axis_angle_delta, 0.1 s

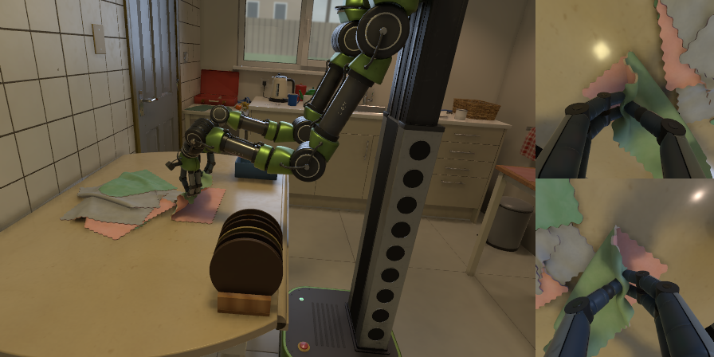R 609 -107 867, 0 0 -100, -73 -68 0, 0, tips 0 -9 146, 12 5 147, -12 5 147. L 609 91 866, 0 0 -100, 74 -68 0, 0, tips 0 7 143, 12 -8 145, -12 -8 145. Base. Camera 305 1119 1342, 3 -93 -36, -100 -6 6

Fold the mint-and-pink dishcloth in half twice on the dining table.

right position: -0.1 0.0 -1.8; rotation: 0.01 0.02 1.00 1.5; thumb: 0.0 2.3 -1.2; index: 0.0 -1.7 -0.9; middle: 0.0 -1.7 -0.9
left position: -0.1 0.0 -1.8; rotation: 0.07 -0.29 -0.95 1.6; thumb: 0.0 -0.7 -0.3; index: 0.0 0.7 -0.3; middle: 0.0 0.6 -0.3
